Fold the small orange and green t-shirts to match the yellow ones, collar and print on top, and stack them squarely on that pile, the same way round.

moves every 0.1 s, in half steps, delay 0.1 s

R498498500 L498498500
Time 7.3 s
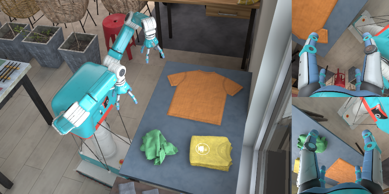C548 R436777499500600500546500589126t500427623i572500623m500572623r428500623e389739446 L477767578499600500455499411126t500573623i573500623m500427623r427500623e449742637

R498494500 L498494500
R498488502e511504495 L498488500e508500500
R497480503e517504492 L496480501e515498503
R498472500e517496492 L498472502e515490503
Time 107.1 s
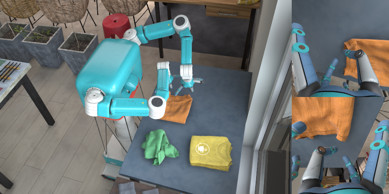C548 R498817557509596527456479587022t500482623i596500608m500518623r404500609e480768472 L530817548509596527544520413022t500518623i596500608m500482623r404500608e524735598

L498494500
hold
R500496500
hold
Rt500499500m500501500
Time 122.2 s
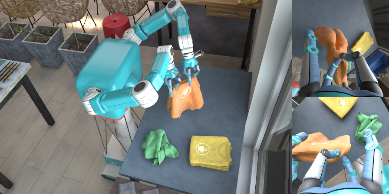C548 R505770505515595474405521522000t500493621i575500622m500506619r424500622e471720452 L533770525516595474595479479000t500507620i582500619m500494619r425500622e516715610

hold
hold
hold
hold
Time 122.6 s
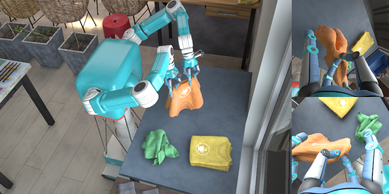C548 R505770505515595474405521522000t500493621i575500622m500506619r424500622e471720452 L533770525516595474595479478000t500507620i582500619m500494619r425500622e517715610

hold
hold
hold
hold
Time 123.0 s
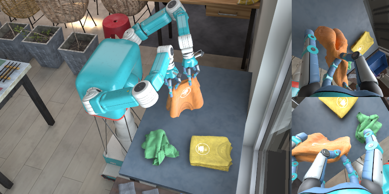C548 R505770505515595474405521522000t500493621i575500622m500506619r424500622e471720452 L533770525515595474595479478000t500507620i582500619m500494619r425500622e517715610

hold
Lm500531470
hold
hold
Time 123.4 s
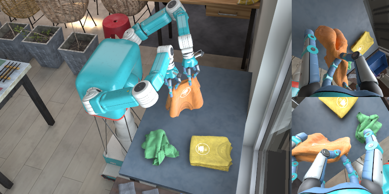C548 R505770505515595474405521522000t500493621i575500622m500506619r424500622e471720452 L533770525515595474595479478000t500507620i583500619m500494619r425500622e517715610

hold
hold
hold
hold
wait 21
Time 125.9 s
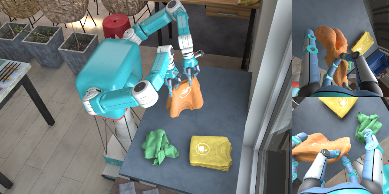C548 R505770505515595474405521522000t500493621i575500622m500506619r424500622e471720452 L533770525515595474595479478000t500507620i583500619m500494619r425500622e517715610

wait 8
B501500494
B504500480
B507500461
R497498496 L499498496 B510499449
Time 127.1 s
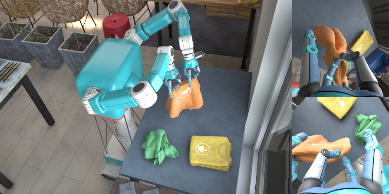C548 R505770502514595473406521525000t500493621i575500622m500506619r424500622e470720451 L533770521515595473594478475000t500507620i583500619m500494619r425500622e519715608

B510497449
B508496460
B505494481
hold
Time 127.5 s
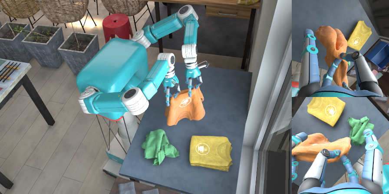C548 R503770489510595472410521538000t500493621i575500622m500506619r424500622e460720443 L534771503511595472590479462000t500507620i583500619m500494619r425500622e532715591

R496494506 L498494507
R497496503
hold
L500498500
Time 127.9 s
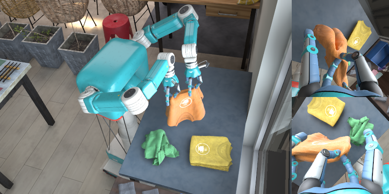C548 R503770490510595472410521538000t500493621i575500622m500506619r424500622e460720443 L534770504511595472590479462000t500507620i583500619m500494619r425500622e532715591

hold
hold
B500500500
hold
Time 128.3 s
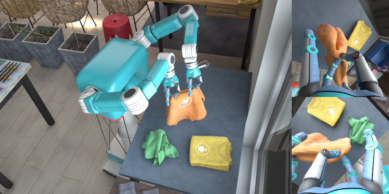C548 R503770490510595472410521538000t500493621i575500622m500506619r424500622e460720444 L534770504511595472590479462000t500507620i583500619m500494619r425500622e532715591

hold
hold
hold
hold
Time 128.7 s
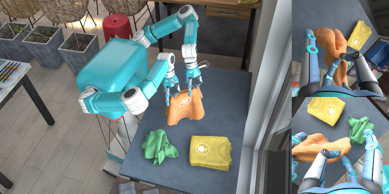C548 R503770490510595472410521538000t500493621i575500622m500506619r424500622e460720444 L534770504511595472590479462000t500507620i583500619m500494619r425500622e532715591

hold
hold
hold
hold
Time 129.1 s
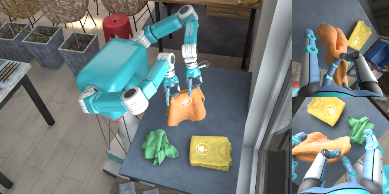C548 R503770490510595472410521538000t500493621i575500622m500506619r424500622e460720444 L534770504511595472590479462000t500507620i583500619m500494619r425500622e532715591

hold
hold
hold
hold
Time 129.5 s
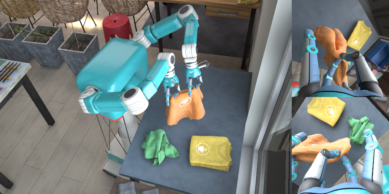C548 R503770490510595472410521538000t500493621i575500622m500506619r424500622e460720444 L534770504511595472590479462000t500507620i583500619m500494619r425500622e532715591

hold
hold
hold
hold
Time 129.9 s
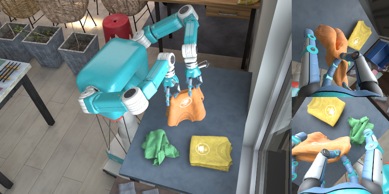C548 R503770490510595472410521538000t500493621i575500622m500506619r424500622e460720444 L534770504511595472590479462000t500507620i583500619m500494619r425500622e532715591

hold
hold
hold
hold
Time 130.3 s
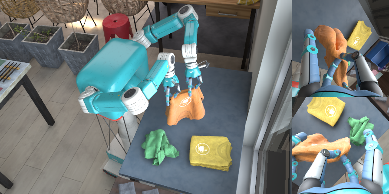C548 R503770490510595472410521538000t500493621i575500622m500506619r424500622e460720444 L534770504511595472590479462000t500507620i583500619m500494619r425500622e532715591

hold
hold
hold
hold
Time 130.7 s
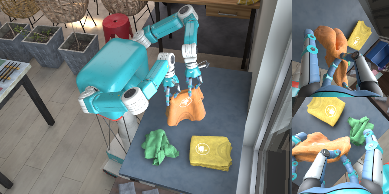C548 R503770490510595472410521538000t500493621i575500622m500506619r424500622e460720444 L534770504511595472590479462000t500507620i583500619m500494619r425500622e532715591

hold
hold
hold
hold
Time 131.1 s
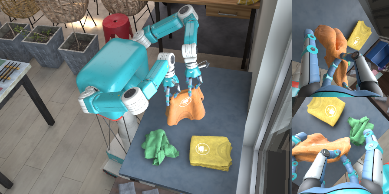C548 R503770490510595472410521538000t500493621i575500622m500506619r424500622e460720444 L534770504511595472590479462000t500507620i583500619m500494619r425500622e532715591

hold
hold
hold
R503496497497496499500 L500496500497496499500
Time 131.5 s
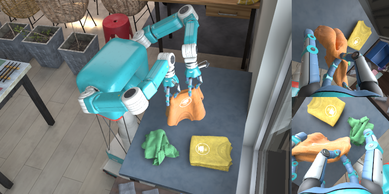C548 R503770490510595472410521538000t500493621i575500622m500506619r424500622e460720444 L534770504511595472590479462000t500507620i583500619m500494619r425500622e532715591

R510496492497492497500 L504496499497492499500
R514494487497490497500 L508494497496490499500
R519494483495486498500 L511494494493486498500
R526494476492482496500 L514494493490482497500
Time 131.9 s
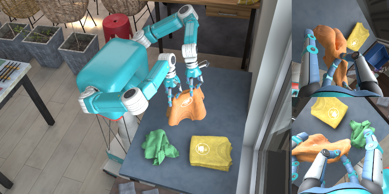C548 R506770487513594470408523532000t500493621i575500622m500506619r424500622e460720443 L535770504513594470592477468000t500507620i583500619m500494619r425500622e532715591

R531494472492478494500 L516494490490478497500
R535492467491476493500 L516492486489474498500
R540492463489472491500 L518492483486470496500
R541492460489470491500 L519492481486470496500
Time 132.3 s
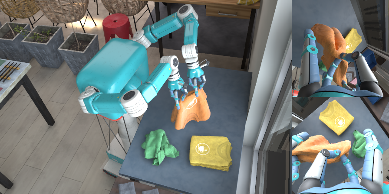C548 R513769481522592467405528515000t500493621i575500622m500506619r424500622e459721441 L539769501521591465596474487000t500507620i583500619m500494619r425500622e532715591

R541494458489470491500 L518494479486470496500
R540494457489472491500 L519494476486470496500
R539494455489474491500 L519494476485472494500
R539494455490478489500e483502474 L519496474487478494500
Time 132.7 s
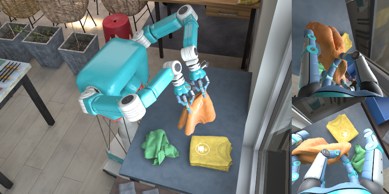C548 R523768471535587465406534492000t500493621i575500622m500506619r424500622e457722436 L544768496532587462595471512000t500507620i583500619m500494619r425500622e531714588

R537494453491480486500 L515496469487482494500
R534494450494482487500 L515496465487484492500
R533496448494484487500 L514496461487484492500
R533496448492484488500 L513496459487484492500
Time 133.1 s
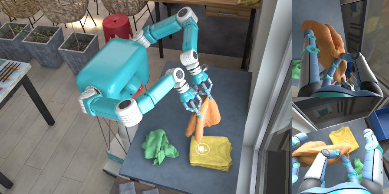C548 R531768461547582466412541476000t500493621i575500622m500506619r424500622e453723431 L549768489541581459591468527000t500507620i583500619m500494619r425500622e530714583

R533496448492484488500 L513496457487484492500
R533496448492484488500 L513496457487484492500e487500458
R535496448491482486500 L515496457487484492500
R536498452491482486500 L517496458487484492500
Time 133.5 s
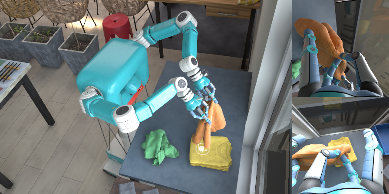C548 R539767449558575468419547463000t500493621i575500622m500506619r424500622e450726425 L552767479551574457585466541000t500507620i583500619m500494619r425500622e528714574

R537498453494484487500 L520498461487486494500
R540498457494490487500 L525500462489492491500
R543498458493494486500 L527500463490500489500
R543502460495496485500 L529502462490502489500
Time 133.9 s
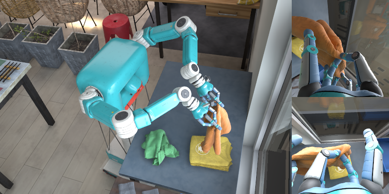C548 R548767439568567470428551453000t500493621i575500622m500506619r424500622e448730421 L558767470559567455579465551000t500507620i583500619m500495619r425500622e526717566

R543502460495496487500 L532502464490504489500
R543504460495496487500 L534504463492504488500
R544504462495496487500 L534504465492504488500
R539506467494496487500 L533504467490502491500e495522474
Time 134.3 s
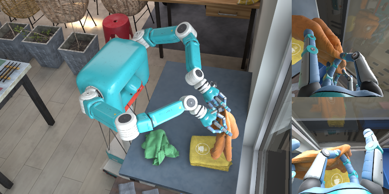C548 R558768430575559470435556449000t500493621i575500622m500506618r424500622e450735421 L565769462563559449577462551000t500507620i583500619m500495619r425500622e526722561

R535504473494496489500 L530504471490502491500
R528502478497496491500 L526502476493502492500
R523502481497498492500 L521502482495502493500
R519500487497498492500 L516500484496502495500
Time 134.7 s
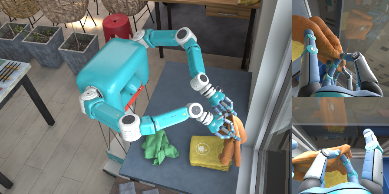C548 R566770424580553470441559446000t500493621i575500622m500505618r424500622e453740423 L572770456565552445575460552000t500507620i583500619m500495619r425500622e526727556

R514500491 L511500490497500497500
R506498494499500496500m500470471
R500496500499500498500 L500496500
hold
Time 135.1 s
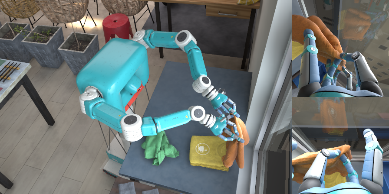C548 R568770422581550470443560445000t500493621i575500622m500505618r424500622e454742424 L574771454566550444575459552000t500507620i583500619m500495619r425500622e525730553

hold
hold
hold
hold
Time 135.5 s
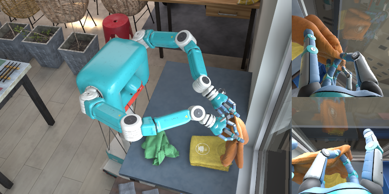C548 R568770422581550470443560445000t500493621i575500622m500505618r424500622e454742424 L575771454566550444575459552000t500507620i583500619m500495619r425500622e525730553

hold
hold
R498496501 L498494501
hold
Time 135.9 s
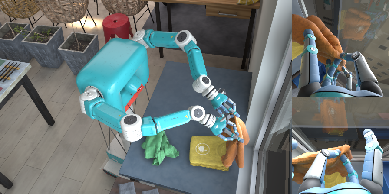C548 R568770422581550470443560445000t500493621i575500622m500505618r424500622e454742424 L574770454566550444575459552000t500507620i583500619m500495619r425500622e525730553

hold
hold
hold
hold
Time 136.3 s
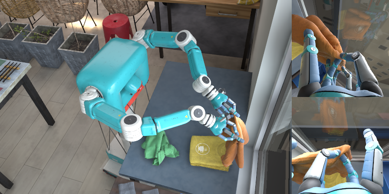C548 R568770422581550470443560445000t500493621i575500622m500505618r424500622e454741424 L575770454566550444575459552000t500507620i583500619m500495619r425500622e525730553

hold
hold
hold
hold
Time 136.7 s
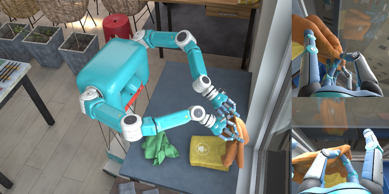C548 R568770422581550470443560445000t500493621i575500622m500505618r424500622e454741424 L574770454566550444575459552000t500507620i583500619m500495619r425500622e525730553

hold
hold
R504500499499500496500 L504500499497502497500
R511504496497500492500 L511506496494502494500
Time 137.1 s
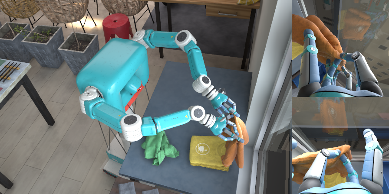C548 R568770422582549470443560445000t500493621i575500622m500505618r424500622e454741424 L575770454566550444575459552000t500507620i583500619m500495619r425500622e525730553

R519510493499500490500 L519510493493502492500
R522510490497502486500 L520512491492504490500
R522510490497502486500 L522512490490504489500
R523510492497502486500 L522512490490504489500
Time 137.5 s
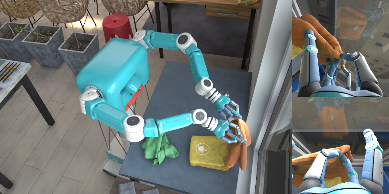C548 R573773420585542468447564444000t500493621i575500622m500505618r424500622e456745425 L579773452568542440573457553000t500507620i583500619m500495619r425500622e526734553

R521508493497500486500 L520510491490502491500
R514506493499500490500 L514506493494502494500
R507502495500500494500 L508500497497500497500
hold
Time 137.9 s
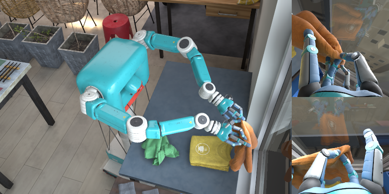C548 R577775418588535468452567443000t500493621i575500622m500505618r424500622e458750428 L583775450569535437572456554000t500507620i583500619m500495619r425500622e527740552

L496496501499500498500
L496498501
hold
hold
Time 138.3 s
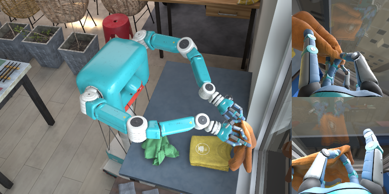C548 R577775418588534468453568443000t500493621i575500622m500505618r424500622e459751428 L583775450569534437571456554000t500507620i583500619m500495619r425500622e527741552

hold
hold
hold
hold
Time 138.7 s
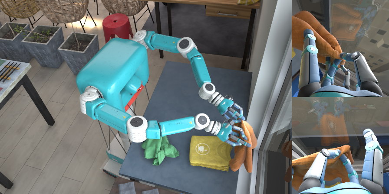C548 R577775418588534468453568443000t500493621i575500622m500505618r424500622e459751428 L583775450569534437571456554000t500507620i583500619m500495619r425500622e527741552

hold
hold
hold
hold
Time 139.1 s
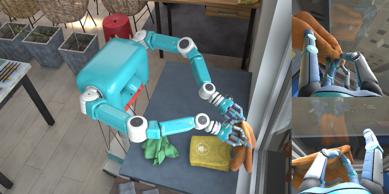C548 R577775418588534468453568443000t500493621i575500622m500505618r424500622e459751428 L583775450570534437571456554000t500507620i583500619m500495619r425500622e527741552

hold
hold
hold
hold
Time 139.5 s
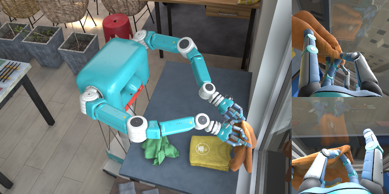C548 R577775418588534468453568443000t500493621i575500622m500505618r424500622e459751428 L583775450570534437571456554000t500507620i583500619m500495619r425500622e527741552

hold
hold
hold
hold
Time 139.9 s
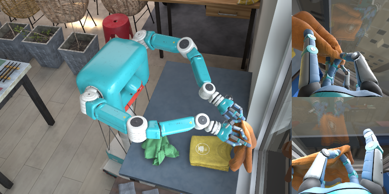C548 R577775418588534468453568443000t500493621i575500622m500505618r424500622e459751428 L583775450570534437571456554000t500507620i583500619m500495619r425500622e527741552

R498502501 L498500501
R496510501 L498506501501500502500
R496518501501500502500 L496512501
R496522501 L494514502501500502500e498502494
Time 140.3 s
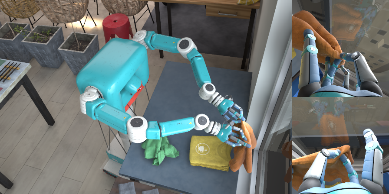C548 R577777418588534468453568443000t500493621i575500622m500505618r424500622e458752428 L583777450569535437572456554000t500507620i583500619m500495619r425500622e527741552

R493524505499500503500 L492516503503500501500
R489524504499500504500 L491516503503500501500
R486518503501500504500 L489514506503500503500
R485514505502500506500 L486510507504498505500
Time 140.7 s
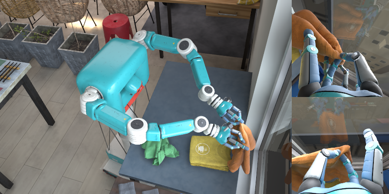C548 R576783418587537468451566444000t500493621i575500622m500505618r424500622e458754427 L582781451569537437572456553000t500507620i583500619m500495619r425500622e527742551

R477506506503502508500 L477504508505498507500
R469500509503500508500 L468500507506496506500
R461498509503500509500 L463498509506496506500
R458498508503500509500 L456498509506498506500
